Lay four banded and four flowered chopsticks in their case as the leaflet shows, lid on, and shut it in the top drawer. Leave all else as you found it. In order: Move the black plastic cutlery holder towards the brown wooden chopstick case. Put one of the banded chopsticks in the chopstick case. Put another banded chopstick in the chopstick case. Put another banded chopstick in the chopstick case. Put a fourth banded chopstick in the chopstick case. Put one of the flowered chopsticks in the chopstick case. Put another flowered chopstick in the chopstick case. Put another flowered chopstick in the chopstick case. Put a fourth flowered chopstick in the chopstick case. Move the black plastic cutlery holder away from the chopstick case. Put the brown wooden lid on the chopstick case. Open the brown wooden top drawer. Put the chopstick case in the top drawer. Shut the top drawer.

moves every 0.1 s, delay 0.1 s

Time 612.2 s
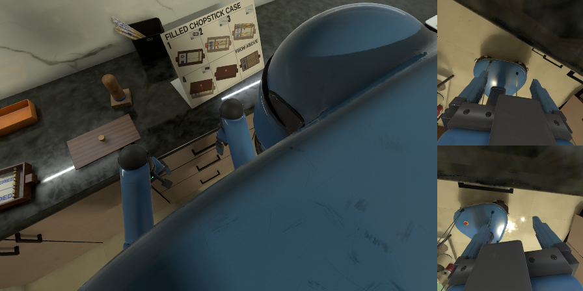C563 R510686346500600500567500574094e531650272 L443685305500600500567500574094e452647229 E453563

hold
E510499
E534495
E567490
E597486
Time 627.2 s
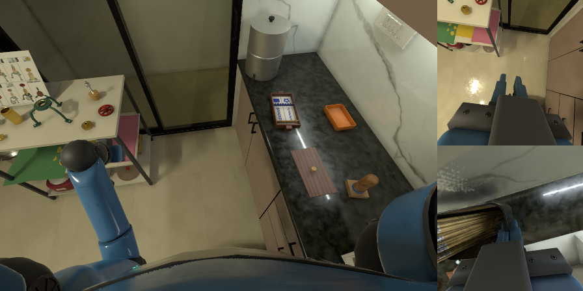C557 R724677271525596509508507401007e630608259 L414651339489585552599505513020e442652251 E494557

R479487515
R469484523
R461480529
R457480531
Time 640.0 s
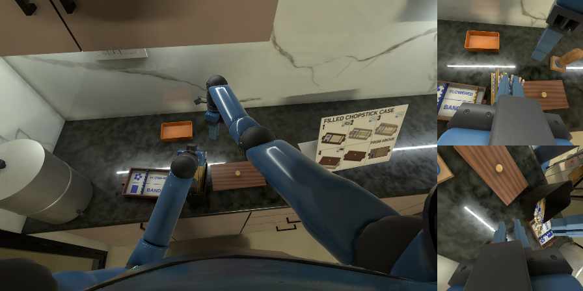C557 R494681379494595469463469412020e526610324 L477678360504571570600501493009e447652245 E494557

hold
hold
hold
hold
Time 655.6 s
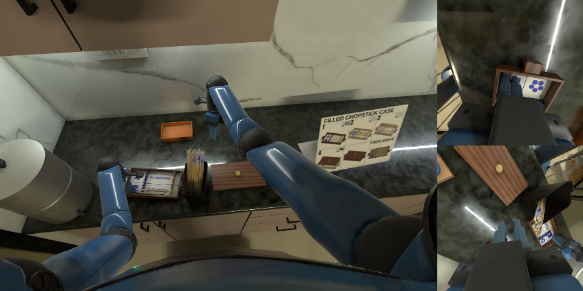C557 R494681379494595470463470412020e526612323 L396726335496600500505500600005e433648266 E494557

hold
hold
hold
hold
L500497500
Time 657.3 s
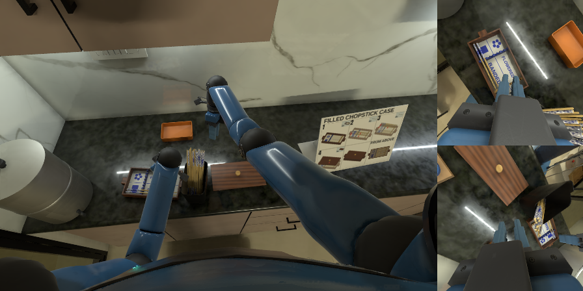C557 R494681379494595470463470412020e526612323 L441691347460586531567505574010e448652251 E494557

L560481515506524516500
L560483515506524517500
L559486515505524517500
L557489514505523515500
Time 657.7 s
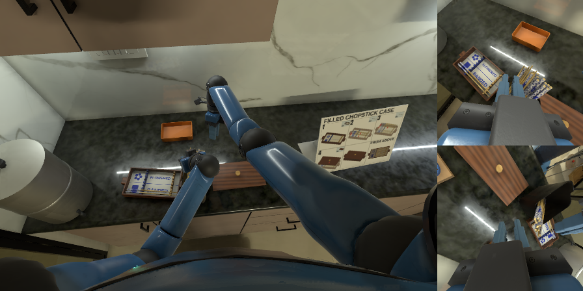C557 R494681379494595470463470412020e526612323 L468682354454571554586521546010e453651254 E494557

L546493511504519512500
L533495508503514509500
L517497504502507504500
hold
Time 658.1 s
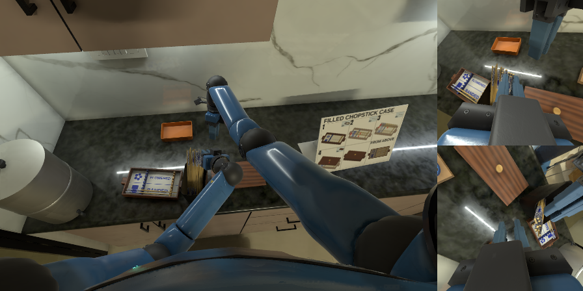C557 R494681379494595470463470412020e526612323 L486679358458560569591534525010e459650257 E494557

hold
hold
hold
hold
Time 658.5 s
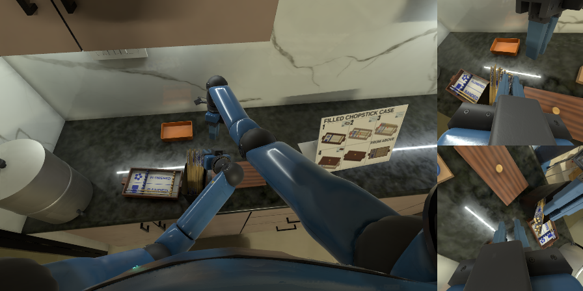C557 R494681379494595470463470412020e526612323 L487679358459560569591534525010e460650257 E494557

L496509501500499502500
L493518502499498504500
L493517503499499503500
L494513502500499502500
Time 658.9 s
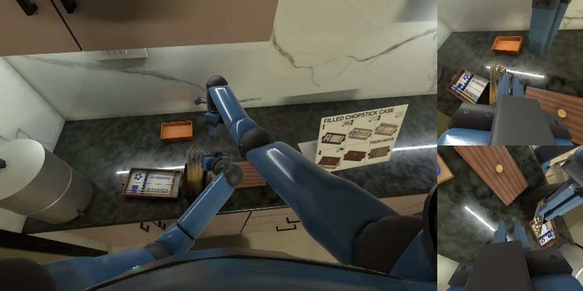C557 R494681379494595470463470412020e526612323 L485685359456559568589537526010e460650257 E494557

L495511501
L496507501
L498503500
hold
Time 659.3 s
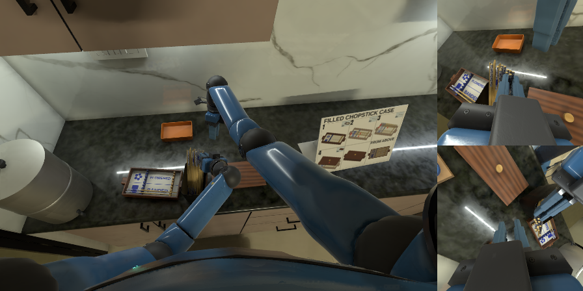C557 R494681379494595470463470412020e526612323 L483689360454558567588538527010e460650258 E494557

hold
L500500500500500500490
hold
hold
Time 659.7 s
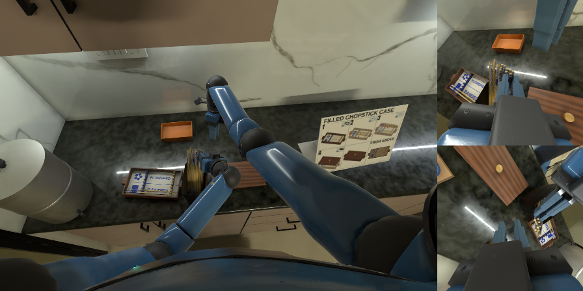C557 R494681379494595470463470412020e526612323 L483689360454558567588538527010e459650258 E494557

hold
hold
hold
hold
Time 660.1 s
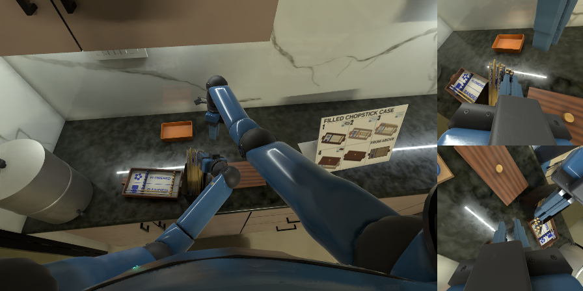C557 R494681379494595470463470412020e526612323 L483689360454558567588538527005e459650258 E494557

hold
L502489507499504497500
L504478514498508493500
L503472517494510490500
L502469518489511488500
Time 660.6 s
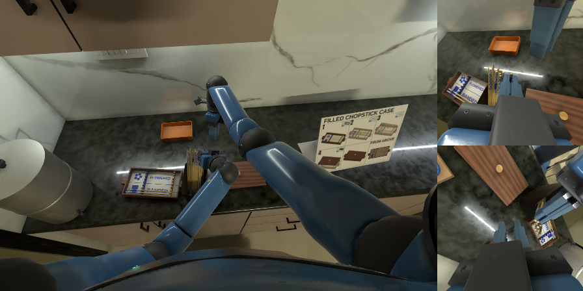C557 R494681379494595470463470412020e526612323 L483684363462561569592534521005e458650258 E494557

L500470515483511488500
L499473511478510489500
L499479508475509488500
L498485501474508487500
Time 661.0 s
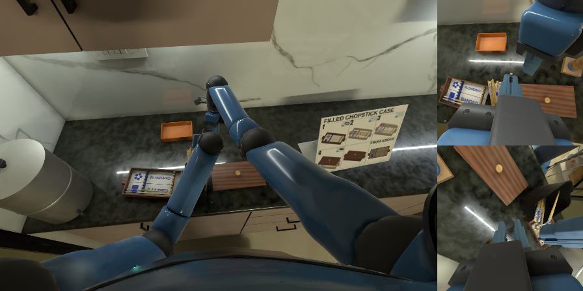C557 R494681379494595470463470412020e526612323 L484671369485582556598519499005e459647268 E494557

L492495481479502489500
L486504459486495492500
L482509446492491495500
L480511441496489498500
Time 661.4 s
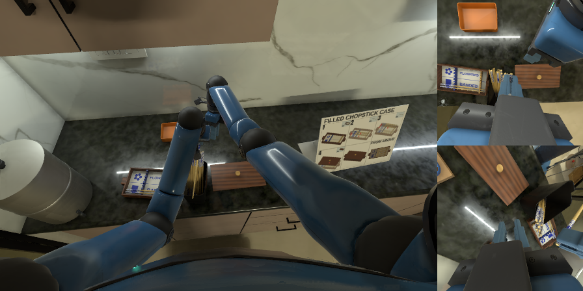C557 R494682379494595470463470412020e526612322 L480668361502596528600500493005e457645274 E494557

L478514440498487499500
L477516442498486499500
L474518446497485499500
L471520448497483499500
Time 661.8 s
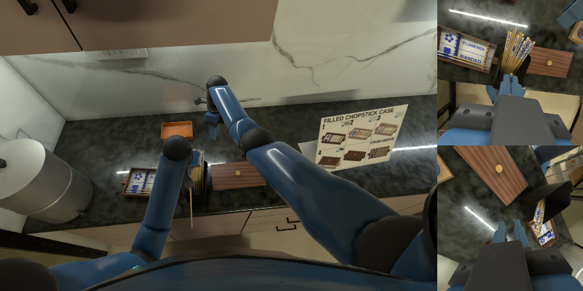C557 R494681379494595470463470412020e526612324 L471674336501597525599496511005e449652253 E494557

L467522450497481499500
L464522452497479499500
L460524457497477499500
L456526464497476498500
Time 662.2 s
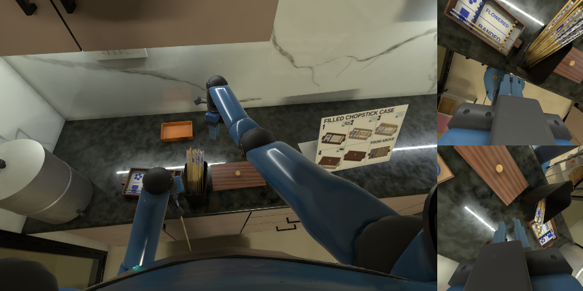C557 R494681379494595470463470412020e526612323 L457683313497598520592495539005e443651227 E494557

L452529474497474498500
L450531486497473498500
L449530501496472498500
L449529514496473499500
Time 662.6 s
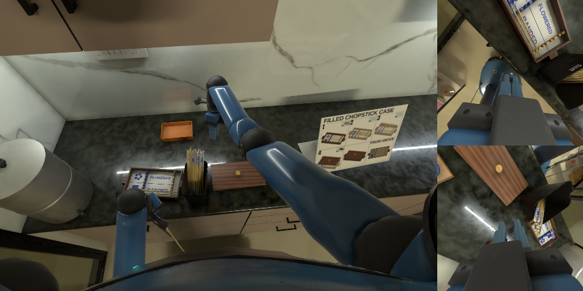C557 R494681379494595470463470412020e526612324 L436696301495599514570494571005e449648215 E494557

L451528526497475499500
L455525535497477499500
L460521543497480499500
L465518549498483499500
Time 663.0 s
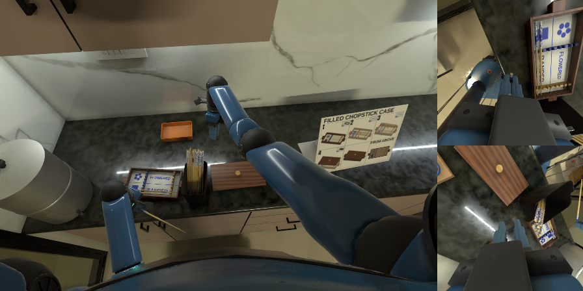C557 R494681379494595470463470412020e526612323 L415709310494600506537497593005e449652233 E494557

L469515551499485499500
L472513550499487499500
L478510540499489499500
L485506529500492500500
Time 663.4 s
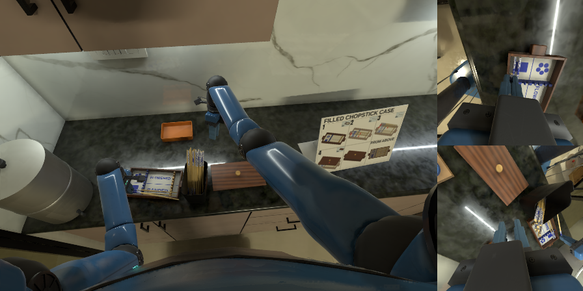C557 R494681379494595470463470412020e526612323 L401716332496600501514499599005e437650259 E494557

L493502516
L498499505500499500500
L500499500500500500500
hold
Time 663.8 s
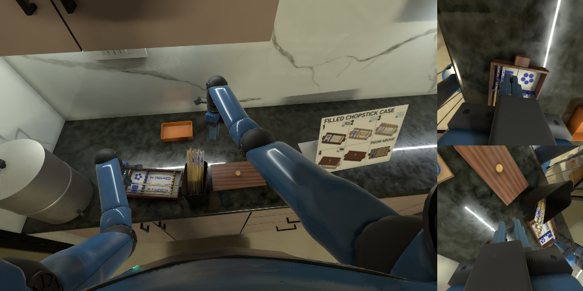C557 R494681379494595470463470412020e526612323 L396718339496600500506500600005e433647268 E494557

hold
hold
L501509501
L501517501500499500500
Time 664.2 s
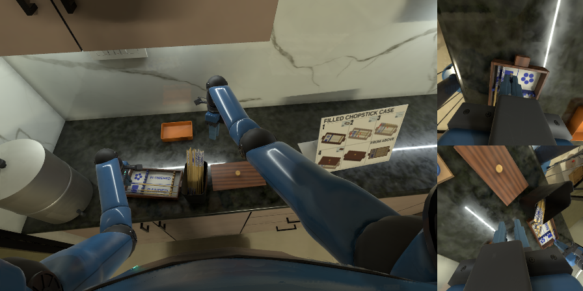C557 R494681379494595470463470412020e526612323 L396718340496600500506500600005e433647268 E494557

L501517500
L501512499500500500510
L500507499500500500505
hold
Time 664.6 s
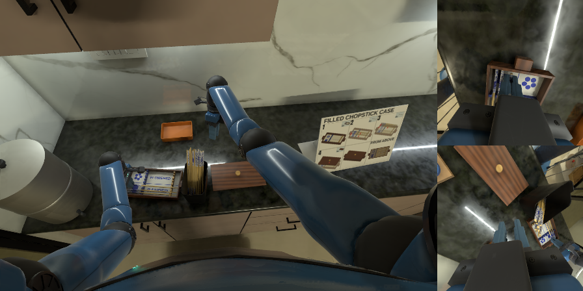C557 R494681379494595470463470412020e526612323 L397725340496600500505500600005e432647270 E494557

hold
L501497500
L501487500
L503477500501502500500
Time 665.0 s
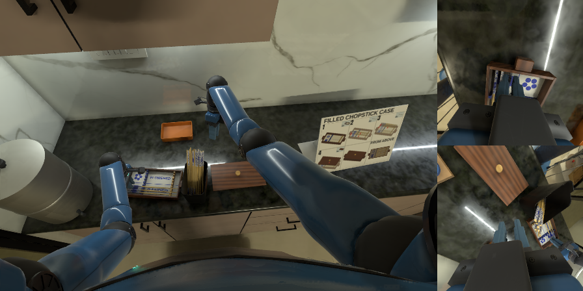C557 R494681379494595470463470412020e526612323 L397725340496600500505500600010e432647270 E494557

L513473503505509502500
L525473508508516503500
L536476510511521504500
L541479512513524505500
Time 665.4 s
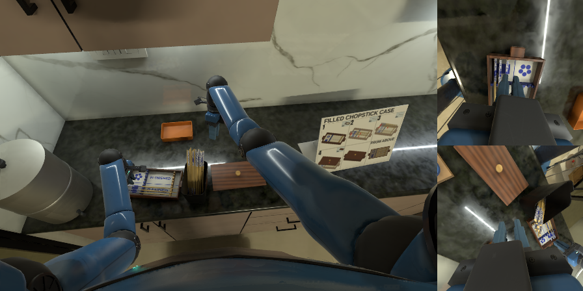C557 R494681379494595470463470412020e526612323 L402714342494600508518494598010e437649263 E494557

L542480513514526505500
L543479513514526505500
L543480513514526505500
L543480513514526505500
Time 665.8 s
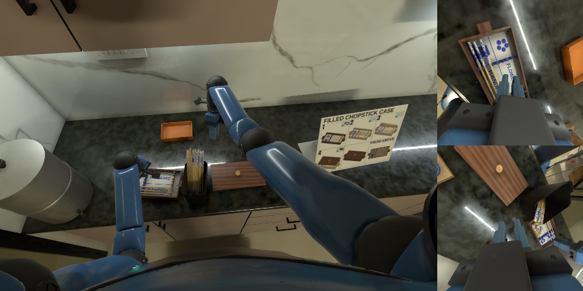C557 R494681379494595470463470412020e526612323 L421705347493595530555478581010e443652252 E494557

L544479512514525504500
L545478512514525504500
L544478512515526505500
L544479511514526505500
